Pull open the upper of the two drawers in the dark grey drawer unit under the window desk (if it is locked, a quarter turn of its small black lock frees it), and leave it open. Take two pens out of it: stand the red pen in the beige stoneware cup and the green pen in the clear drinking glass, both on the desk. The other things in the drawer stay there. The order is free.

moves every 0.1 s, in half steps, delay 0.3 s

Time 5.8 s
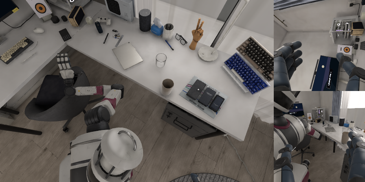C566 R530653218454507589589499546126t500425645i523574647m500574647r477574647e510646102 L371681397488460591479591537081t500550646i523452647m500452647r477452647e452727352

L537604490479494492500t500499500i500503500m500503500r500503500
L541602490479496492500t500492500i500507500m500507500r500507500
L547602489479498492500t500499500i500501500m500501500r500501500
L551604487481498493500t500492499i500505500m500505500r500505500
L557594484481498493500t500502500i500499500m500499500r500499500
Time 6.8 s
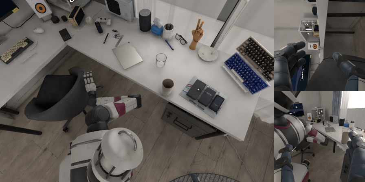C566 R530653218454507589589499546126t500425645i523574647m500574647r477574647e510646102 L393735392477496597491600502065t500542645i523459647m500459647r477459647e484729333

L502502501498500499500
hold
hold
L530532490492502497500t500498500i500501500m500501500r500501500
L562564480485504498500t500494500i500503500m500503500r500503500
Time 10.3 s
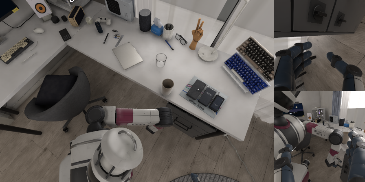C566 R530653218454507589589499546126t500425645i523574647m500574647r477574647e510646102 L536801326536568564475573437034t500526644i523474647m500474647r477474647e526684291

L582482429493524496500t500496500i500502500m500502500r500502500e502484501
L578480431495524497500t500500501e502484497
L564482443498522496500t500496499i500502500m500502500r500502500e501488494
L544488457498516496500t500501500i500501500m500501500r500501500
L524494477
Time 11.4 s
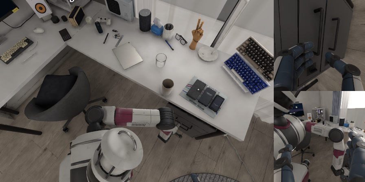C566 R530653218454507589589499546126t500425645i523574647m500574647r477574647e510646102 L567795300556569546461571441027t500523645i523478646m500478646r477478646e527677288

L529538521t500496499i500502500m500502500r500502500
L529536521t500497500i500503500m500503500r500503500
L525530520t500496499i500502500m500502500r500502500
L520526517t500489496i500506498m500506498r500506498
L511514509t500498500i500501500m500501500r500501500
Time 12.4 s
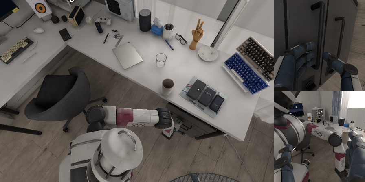C566 R530653218454507589589499546126t500425645i523574647m500574647r477574647e510646102 L575805306556569546461571442013t500514642i523484646m500484646r477483646e525688291

Lt500492497m500505499r500504499
hold
Lm500506499
hold
Li500507498
L494500494499500502500
L485500479
L472502459t500490496i500508497m500507497r500504499
L457502440496502502500t500488495i500510497m500509497r500506499
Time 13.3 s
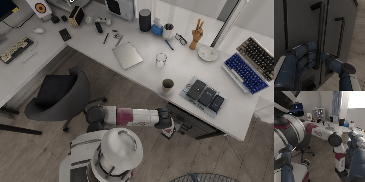C566 R530653218454507589589499546126t500425645i523574647m500574647r477574647e510646102 L575805306556569546461571441005t500510641i523487645m500488645r477488645e525688291

L450502429t500486493i500511496m500510496r500507498e500498488
L445502421495500504500i500513495m500511495r500508497e500504493
L444502420t500485492i500514495m500513495r500508497e498512496
L443502417497500505500e496514491
L445504418495500504500e493522496
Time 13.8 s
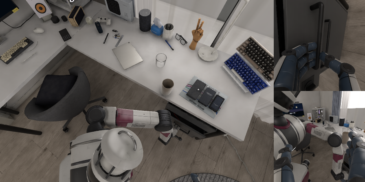C566 R530653218454507589589499546126t500425645i523574647m500574647r477574647e510646102 L567805294556570544460569440004t500508642i523486646m500487646r477488645e526687288

L443504417495500504500i500514495e492524490
L444504420e491532492
L443504417495502504500e490532486
L444504420495500504500e486538489
L443504417495500504500e483540482
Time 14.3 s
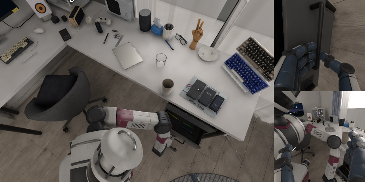C566 R530653218454507589589499546126t500425645i523574647m500574647r477574647e510646102 L553805274554573542458566438003t500508642i523486646m500487646r477489645e524691286

L444506420495500504500e480544483
L447506422495502504500e479544480
L454506434e479544485
L463506446498500503500e482536487
L476504466498500503500i500515494r500506498e487522490
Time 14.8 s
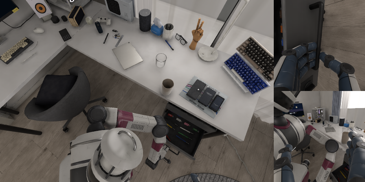C566 R530653218454507589589499546126t500425645i523574647m500574647r477574647e510646102 L540805254552576540457563436003t500508642i523486646m500487646r477489645e521701283

L489504484
hold
hold
hold
L500500500500500500500
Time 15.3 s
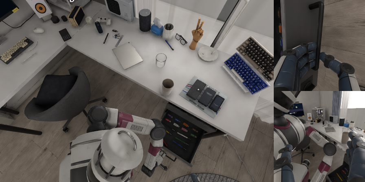C566 R530653218454507589589499546126t500425645i523574647m500574647r477574647e510647102 L533806245551577538456562435003t500508641i523486646m500487646r477490645e517707280

hold
hold
Lm500513495r500505499
L500500500500500500500
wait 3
Lt500489495i500510496m500509496r500503499
Lt500497499i500503499m500503499r500501500
Lt500501500i500499500m500499500r500499500
Lt500502500i500498500m500498500r500498500
Li500498500m500498500r500498500
hold
L498498499t500502500i500498500m500498500r500497500
L492484495499500502500r500496500
L485466490t500504500i500497500m500497500r500493500
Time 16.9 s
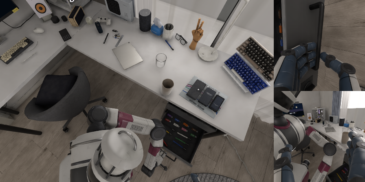C566 R530653218454507589589499546126t500425645i523574647m500574647r477574647e510647102 L533805245552576538457562435008t500511642i523484646m500485646r477489646e517707280

L486446492t500507501m500497500r500492500
L495432497t500509502i500497500m500495500r500493500
L511420509t500509502i500496500m500495500r500494500
L521414523502500501500t500509502i500495501m500495501r500496501
L532416539t500507501i500495501m500495500r500496501
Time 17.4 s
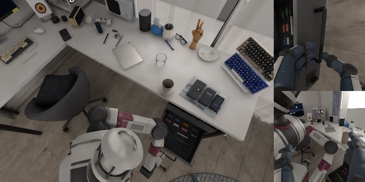C566 R530653218454507589589499546126t500425645i523574647m500574647r477574647e510647102 L531797243551577538456561434016t500515643i523481646m500482646r477481646e519704280

L538424549t500506501i500496501r500496501
L534442544m500497500
L524460534t500503500
L513480517
L506494506
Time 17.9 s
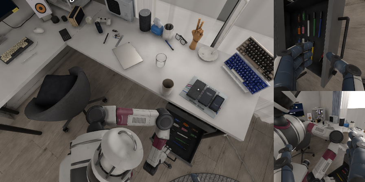C566 R530653218454507589589499546126t500425645i523574647m500574647r477574647e510647102 L538776251551577538456561435032t500525645i523475647m500475646r477475647e526687291

hold
hold
hold
Lt500503501i500494501m500497501r500495501
Lt500514504i500479503m500484503r500478503
Lt500530504i500447497m500468503r500454500
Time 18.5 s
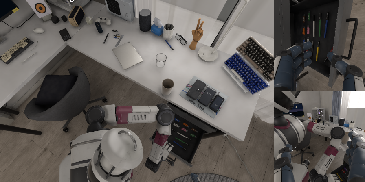C566 R530653218454507589589499546126t500425645i523574647m500574647r477574647e510647102 L540772255551577538456562435036t500528645i523475647m500474647r477474647e527681295

Lt500542500i500436487m500462500r500433484
Lt500538497i500451485m500465497r500444480
Lt500525496i500474487
Li500487491r500486490
Lt500506498i500490492r500495496
Lt500502499i500492494m500500499
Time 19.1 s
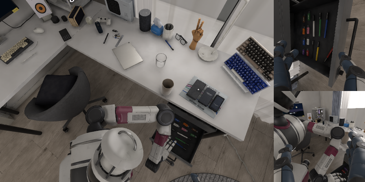C566 R530653218454507589589499546126t500425645i523574647m500574647r477574647e510646102 L540772255551577538456562435108t500563648i523413641m500437649r477412640e527681295

L502500501502504501500t500499500i500496497m500504501
L505500503503512502500t500494502i500502502m500511503r500501501
L508502505507522504500t500499500i500500499m500503501r500499499
L511502509508528505500t500491503i500501501m500515504r500501501
L512500507509532508500t500499499i500498498m500499498r500498498
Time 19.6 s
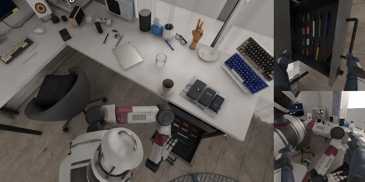C566 R530653218454507589589499546126t500425645i523574647m500574647r477574647e510646102 L540772255551577538455562436126t500574646i523398629m500428647r477398630e527681295

L514500508509534508500t500499498e502478515
L514500508509534508500t500501498m500495497r500498498
L513500510512534507500t500499498m500500498
L514498508512534507500t500496499m500503499
L514500508509534508500t500495499m500504499
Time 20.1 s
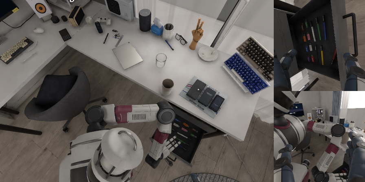C566 R530653218454507589589499546126t500425645i523574647m500574647r477574647e510647102 L543773256556577530438563454115t500569647i523399630m500436648r477399631e527676297

L515502510509532508500t500495500m500504500
L515502510509532508500m500505500
L514500508512534507500t500497500m500505500
L514500508510534506500t500496500m500505500
L515502510509534508500t500496500m500505500
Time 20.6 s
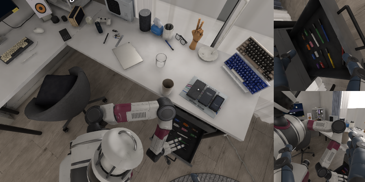C566 R530653218454507589589499546126t500425645i523574647m500574647r477574647e510647102 L547773258558579520423561481109t500565645i523401632m500438646r477399631e528669300

L517502511509532508500t500496500m500505500
L517502511511532509500t500492500m500505500
L517502511512534507500t500496501m500509501r500499499e496478510
L517504511510534506500t500489501i500500499m500519500r500501501e496480510
L516504512509534508500t500497500i500496497m500504500r500498498e497478505
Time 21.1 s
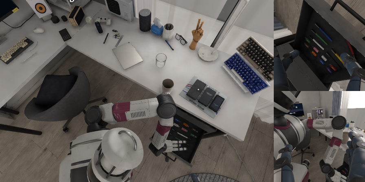C566 R530653218454507589589499546126t500425645i523574647m500574647r477574647e510647102 L551773261557581510418556512097t500560645i523401632m500445646r477399631e527662301

L516504508509534508500t500493499m500500499e497476501
L518506509509534508500t500495499i500496497m500508499r500498498
L517508511509534508500t500500499i500496496m500501498r500497497
L519508512512532507500t500497499m500502497r500497497
L520508510512532507500t500496499i500498498m500499495
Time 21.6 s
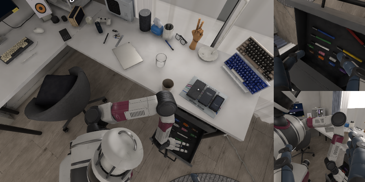C566 R530653218454507589589499546126t500425645i523574647m500574647r477574647e510647102 L555774263553585501423548542078t500552646i523401633m500456647r477400632e527656302

L520510510509534508500t500494498m500501495
L520510513509534508500t500492495m500503494
L519512512510534506500t500494494m500503494
L518514509512534507500t500495494m500504494
L520516510511534509500t500496493m500504494
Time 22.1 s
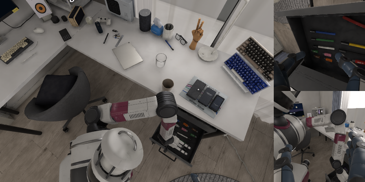C566 R530653218454507589589499546126t500425645i523574647m500574647r477574647e510647102 L560777266546588494437538568069t500547644i523397629m500460642r477401632e526652299

L521518511511534509500m500505494
L521520511510534506500t500497495m500504496
L520522510510534506500t500493495m500502499
L519524512510534506500t500496501i500504503m500508497r500499499
L521526511512534507500t500502501i500500501m500504500r500497497
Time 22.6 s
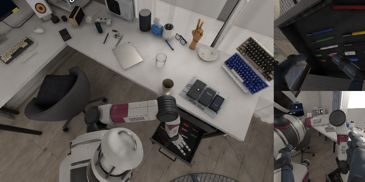C566 R530653218454507589589499546126t500425645i523574647m500574647r477574647e510646102 L565781268537592489459527587053t500537636i523397629m500467633r477401632e527651293

L521530511512534507500t500499498m500505500
L516540508508526505500t500499498m500501500
L507556504504514505500t500496497i500501501m500508497r500498498
L503566502t500498498i500499499m500504500r500496496
L500572500t500495499m500501501
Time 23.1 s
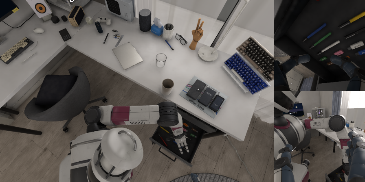C566 R530653218454507589589499546126t500425645i523574647m500574647r477574647e510646102 L570788271528595488488516598043t500534632i523399630m500473630r477401633e528658288

L500568500501500498500t500495498i500501501m500506499r500496497
L500558500t500495500i500499500m500502501r500495496
L500538500t500495500
L498518499t500495500m500499501
Lt500499499m500502499
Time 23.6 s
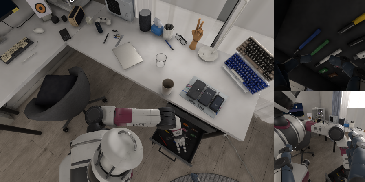C566 R530653218454507589589499546126t500425645i523574647m500574647r477574647e510647102 L571804272524596488494514599034t500529629i523398629m500478630r477402633e528675287

Lt500495497i500502501m500510495r500501501
Lt500498500i500499499m500499500r500499499
Li500497497
L502504501i500496496
L503510499500498500500r500498498
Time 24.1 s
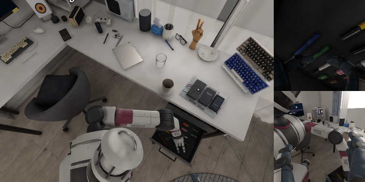C566 R530653218454507589589499546126t500425645i523574647m500574647r477574647e510646102 L571809272525596488494514599024t500524628i523399631m500482629r477399630e527680287

L503512499500496500500i500496496
L501512498i500496496
L500512500i500496496
L500512500
L500512500
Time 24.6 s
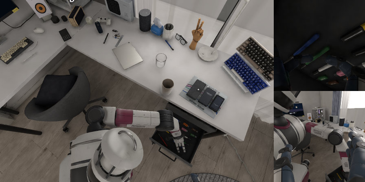C566 R530653218454507589589499546126t500425645i523574647m500574647r477574647e510647102 L572811272525596489492514599025t500522629i523401633m500479630r477399631e527682286

L499512502
L500512500i500496496
L500500500
hold
L500498500i500496496
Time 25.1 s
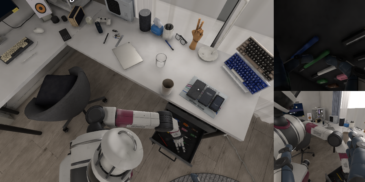C566 R530653218454507589589499546126t500425645i523574647m500574647r477574647e510646102 L572814272525596489492513599025t500522628i523402633m500479630r477399631e526685286

Lt500501501
Lt500501501
hold
Lt500495500m500505500r500498498
hold
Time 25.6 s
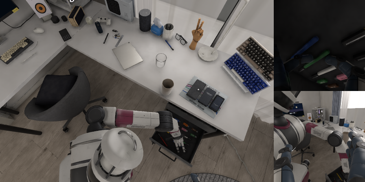C566 R530653218454507589589499546126t500425645i523574647m500574647r477574647e510647102 L571813272525596489492513599025t500522629i523402633m500479630r477399631e526684286

L500502500
Lt500496500m500505500
Lm500505500
hold
Lt500497500m500505500
Lt500496500m500505500
Lm500505500
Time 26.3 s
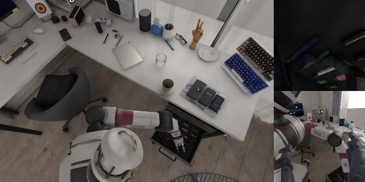C566 R530653218454507589589499546126t500425645i523574647m500574647r477574647e510646102 L571814272525596489492513599013t500517629i523402633m500486630r477400631e526685286

Lt500500499i500496496m500502499r500498498
Lt500499497i500498498m500505496r500501500
Lt500497496i500502502m500507494r500504503
Li500504504r500506505
Lt500495498i500505504m500506497r500505504
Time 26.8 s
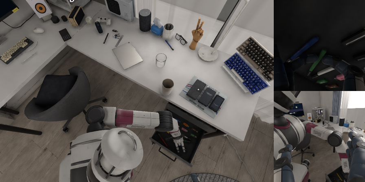C566 R530653218454507589589499546126t500425645i523574647m500574647r477574647e510646102 L571814272525596489492514599007t500514630i523402633m500489631r477400631e526684286

Li500505504m500505499r500504503
Li500504503
Lr500503502
L500500500t500495498i500502501m500506498
L500494500
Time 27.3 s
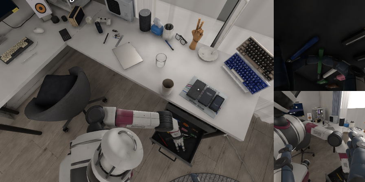C566 R530653218454507589589499546126t500425645i523574647m500574647r477574647e510646102 L571814272525596489492514599004t500514628i523408638m500492629r477409638e526684286

L500486500
L500476500t500495498i500503502m500507497r500501501
L500468500i500505503
L502452501
L500434500t500495498i500502501m500508496r500500499
L500414500496496500500
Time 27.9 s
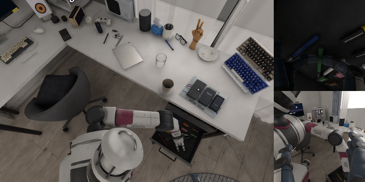C566 R530653218454507589589499546126t500425645i523574647m500574647r477574647e510647102 L571811272525596489492514599003t500513628i523411640m500492630r477411640e527681287

L500402500492490497500i500501500r500498499
L500394500488482497500
L499390497483476497500t500495497i500502501m500508495
L499388497480474495500i500503502
L497388498477472495500
